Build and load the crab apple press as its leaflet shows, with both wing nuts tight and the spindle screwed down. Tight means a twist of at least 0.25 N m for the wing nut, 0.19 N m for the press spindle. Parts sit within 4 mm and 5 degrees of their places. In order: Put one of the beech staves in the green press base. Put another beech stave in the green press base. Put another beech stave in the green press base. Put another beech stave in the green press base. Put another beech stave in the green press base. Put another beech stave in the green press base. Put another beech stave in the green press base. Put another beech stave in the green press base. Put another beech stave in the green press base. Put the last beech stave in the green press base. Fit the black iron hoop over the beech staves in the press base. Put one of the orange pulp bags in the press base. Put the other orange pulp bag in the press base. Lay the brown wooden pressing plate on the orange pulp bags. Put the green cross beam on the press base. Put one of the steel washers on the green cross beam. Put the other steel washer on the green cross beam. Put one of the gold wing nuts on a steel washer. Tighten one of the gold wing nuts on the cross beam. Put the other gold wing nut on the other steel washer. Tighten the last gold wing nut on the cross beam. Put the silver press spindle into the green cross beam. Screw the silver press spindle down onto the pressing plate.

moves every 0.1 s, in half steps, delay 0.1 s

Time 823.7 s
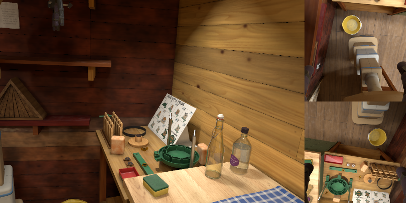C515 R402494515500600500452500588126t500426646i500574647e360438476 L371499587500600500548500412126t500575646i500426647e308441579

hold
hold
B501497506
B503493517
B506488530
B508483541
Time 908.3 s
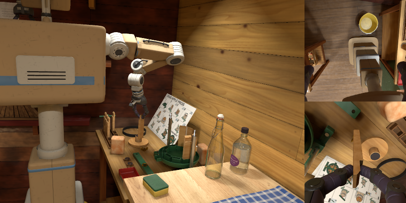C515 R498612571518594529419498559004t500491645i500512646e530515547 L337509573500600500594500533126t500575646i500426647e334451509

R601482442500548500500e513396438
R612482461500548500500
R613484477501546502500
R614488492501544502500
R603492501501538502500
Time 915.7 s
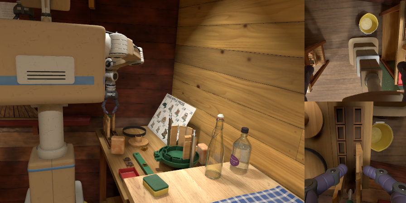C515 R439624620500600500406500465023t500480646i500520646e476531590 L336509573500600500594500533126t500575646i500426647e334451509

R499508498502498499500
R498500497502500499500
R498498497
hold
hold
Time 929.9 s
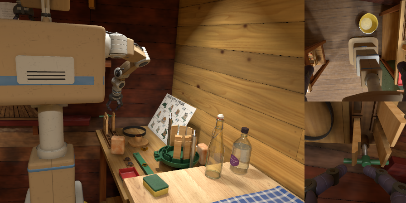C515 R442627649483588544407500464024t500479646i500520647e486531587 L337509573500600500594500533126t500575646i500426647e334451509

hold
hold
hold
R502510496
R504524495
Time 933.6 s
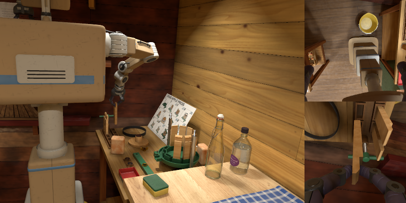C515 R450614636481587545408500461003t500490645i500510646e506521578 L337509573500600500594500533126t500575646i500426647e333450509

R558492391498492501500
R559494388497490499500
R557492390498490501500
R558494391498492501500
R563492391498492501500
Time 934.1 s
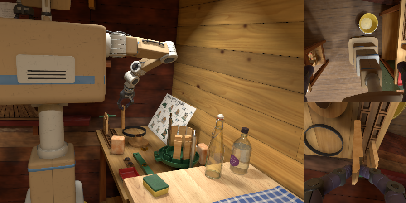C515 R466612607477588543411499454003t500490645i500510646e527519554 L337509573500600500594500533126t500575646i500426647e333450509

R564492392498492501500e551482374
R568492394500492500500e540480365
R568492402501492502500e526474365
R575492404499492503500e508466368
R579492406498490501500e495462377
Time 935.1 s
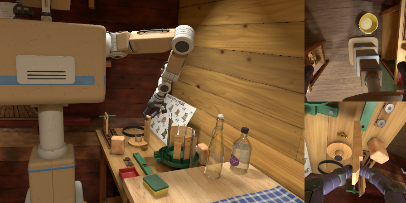C515 R508609556470588538419498441003t500490645i500510646e530500496 L337509573500600500594500533126t500575646i500426647e334451510

R589492418500492500500
R586494421498492501500
R577498429500494500500
R550512453500496500500
R526526475
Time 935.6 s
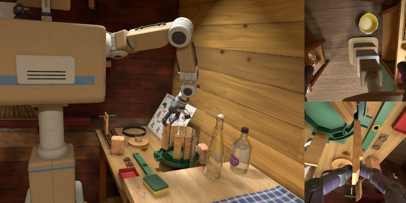C515 R531609536467587536423498436003t500490645i500510646e528498492 L337509573500600500594500533126t500575646i500426647e334451510

R508520490
R499506496
hold
R498498497
hold
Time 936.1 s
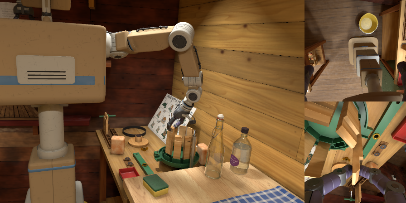C515 R533612534467587535424497436003t500490645i500510646e529500492 L337509573500600500594500533126t500575646i500426647e334451510

hold
hold
R499496498
R499498498
R499500498e501510497
R499504498
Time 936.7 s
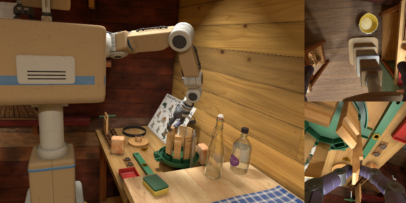C515 R533613534467588535424497436003t500490645i500510646e529501492 L337509573500600500594500533126t500575646i500426647e334451510

R499506498
R497508499
R497508499
R498508497
R498508497
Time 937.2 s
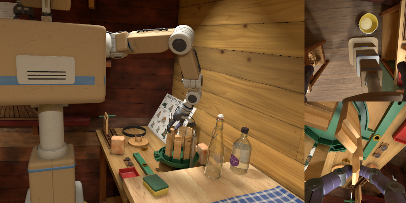C515 R533616534467588535424497436003t500490645i500510646e530504492 L337509573500600500594500533126t500575646i500426647e334451510

R498508497
R499508498501500497500
R497508499
R496508498
R498508497
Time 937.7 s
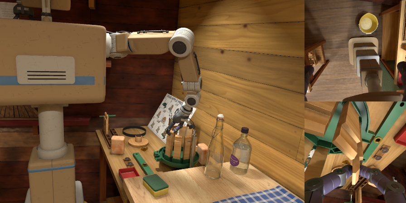C515 R532619535468588536424498436003t500490645i500510646e530506492 L337509573500600500594500533126t500575646i500426647e334451510

R499508498
R499508498
R498508497
R499504496
hold
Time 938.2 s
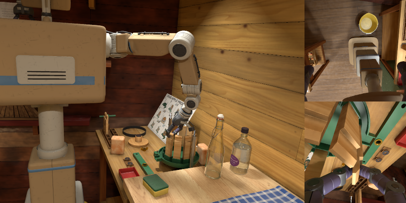C515 R532622534468588536424498436003t500490645i500510646e530509493 L337509573500600500594500533126t500575646i500426647e334451510

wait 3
R497498499
hold
hold
R498498497t500518491i500473486
Rt500508497i500487495
Rt500499500i500501500
Rt500497500i500502500
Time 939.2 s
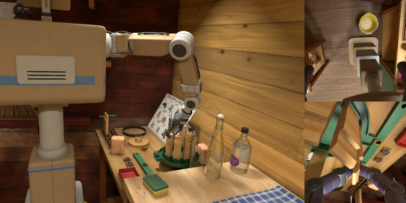C515 R532622534468588536424498436005t500490645i500511646e530509493 L337509573500600500594500533126t500575646i500426647e334451510

Rt500496500i500504500
Rt500492500i500508500
hold
Ri500505500
hold
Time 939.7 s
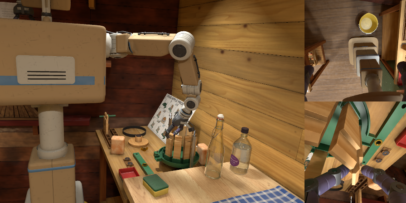C515 R532622535468588536424498436022t500481646i500519646e530509493 L337509573500600500594500533126t500575646i500426647e334451510

hold
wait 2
R499496498
R499482498
R499462498
R487442509500502500500
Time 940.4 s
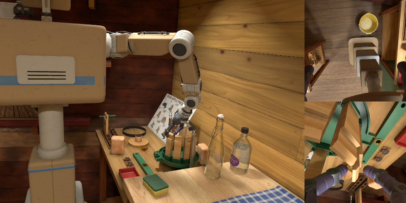C515 R532618535468588535424498436023t500480646i500520646e530506492 L337509573500600500594500533126t500575646i500426647e334451510

R469432526
R447452549501504502500
R426486569501508502500
R415506581501508502500
R413510585502508499500e518538529
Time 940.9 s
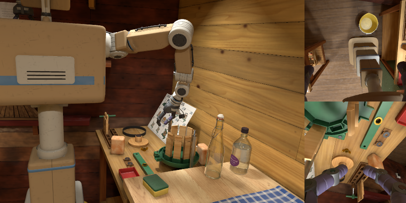C515 R517610550470588537420498440023t500480645i500520646e530500495 L337509573500600500594500533126t500575646i500426647e334451510

R412508583502508499500
R413508582502508499500
R411508582500508500500
R411508582500508500500
R412508583502508499500
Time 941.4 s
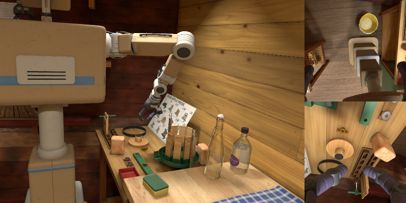C515 R493614573473588539416498446023t500480645i500520646e535512513 L337509573500600500594500533126t500575646i500426647e334451510

R414508584502508499500
R415508581502510499500e481526647
R412508580502510499500
R408510581500508500500
R412508583500508500500
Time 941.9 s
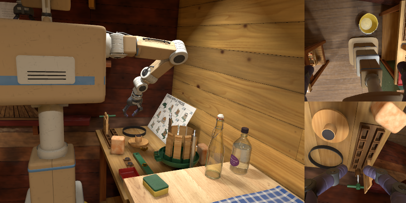C515 R470617596477588542412499453023t500480645i500520646e529520550 L337509573500600500594500533126t500575646i500426647e334451509

R413508582502508499500
R413508582502508499500
R411508582500508500500e403514599
R412506580500510500500e400508587
R415508578502508499500e396510572
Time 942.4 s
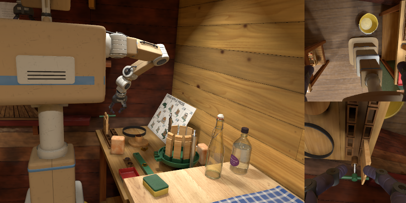C515 R447621620480588543408499460023t500480645i500520646e505525578 L337509573500600500594500533126t500575646i500426647e334451509

R423510571502508499500e406516553
R443518552
R469528526
R488524508502502499500
R497510499
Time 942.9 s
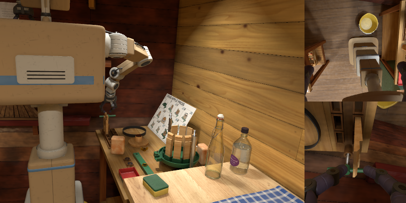C515 R434627632482588545407500464023t500480645i500520646e489530586 L337509573500600500594500533126t500575646i500426647e334451509

R499500498500500500500
hold
hold
hold
hold
R499498496
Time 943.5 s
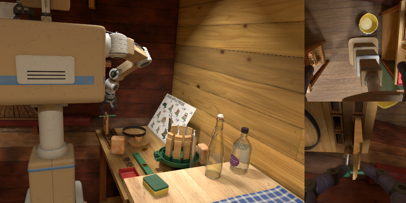C515 R434627632482588544407500464023t500480645i500520646e488530586 L337509573500600500594500533126t500575646i500426647e334451509

R499502496
R498514494502500499500
R498528494
R499534496
R499528496
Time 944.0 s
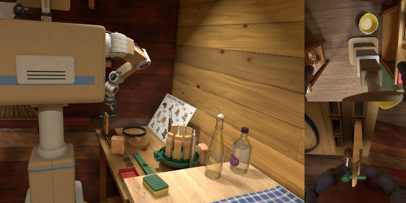C515 R434633632483588545407500464023t500480645i500520646e487534586 L337509573500600500594500533126t500575646i500426647e334451509

R499514496
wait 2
Rt500501500i500498500
Rt500504500i500495500
hold
Rt500504500i500495500
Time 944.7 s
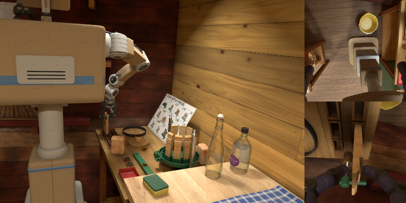C515 R434635632483588545407500464018t500482645i500517647e486535586 L337509573500600500594500533126t500575646i500426647e334451509

Rt500504500i500495500
Ri500495500
Rt500504501i500495500
Rt500504501i500495500
Rt500501500i500497499
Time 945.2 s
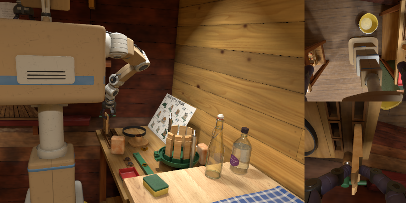C515 R434635632483588545407500464008t500487646i500512647e486535586 L337509573500600500594500533126t500575646i500426647e334451509

Rt500508495i500485493
Rt500516491i500475486
Rt500520489i500471482
Ri500472483
Rt500520490i500471484
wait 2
R498476497
R502454496
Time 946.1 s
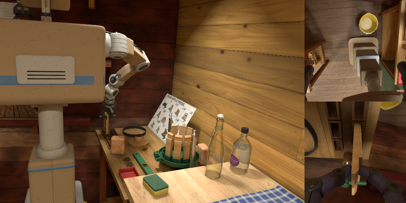C515 R434635632483588545407500464004t500489645i500509646e487535586 L337509573500600500594500533126t500575646i500426647e334451509

R516432489500504500500e529460499
R534422479500510500500e546452492
R564442463500516500500e558462479
R591470449500522500500
R604482443500526500500
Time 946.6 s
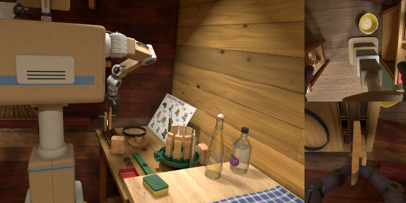C515 R445620626486587547404500472004t500489645i500509646e502525581 L337509573500600500594500533126t500575646i500426647e334451509

R607486440498526501500
R603486441498526501500
R601486439500526500500
R602484436500526500500
R600484433500526500500
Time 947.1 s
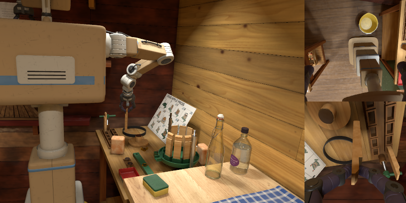C515 R474616611497587548400499496003t500489645i500509646e523521560 L337509573500600500594500533126t500575646i500426647e334451509

R597484430500526500500
R594486425500528500500
R591486420500528500500e538476393
R584484417500526500500e526476387
R579484414501526502500e518472383
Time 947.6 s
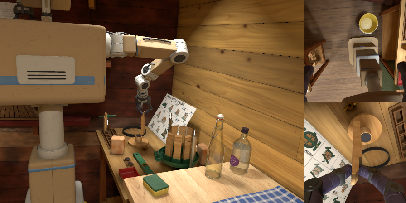C515 R500613591509588547402498521003t500489645i500509646e535515531 L337509573500600500594500533126t500575646i500426647e334451509

R578486409500526500500e507470383
R578484405500526500500e496468381
R573484405501526502500e484470382
R570488408501524502500
R562494418500522500500
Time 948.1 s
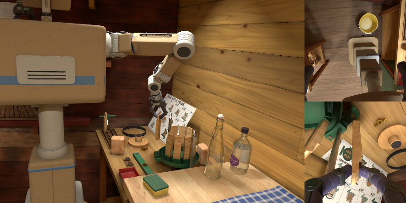C515 R521609567519588544410497544003t500489645i500509646e533506500 L337509573500600500594500533126t500575646i500426647e334451510

R543508443500516500500
R521524471502508499500
R508520487
hold
R499498496
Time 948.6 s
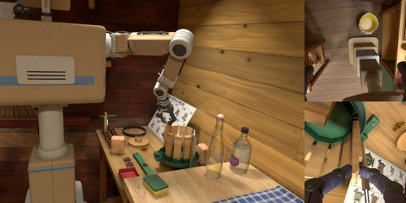C515 R530613557523587543415497553003t500489645i500509646e530508492 L337509573500600500594500533126t500575646i500426647e334451510

hold
hold
hold
hold
R499500498
R498502497
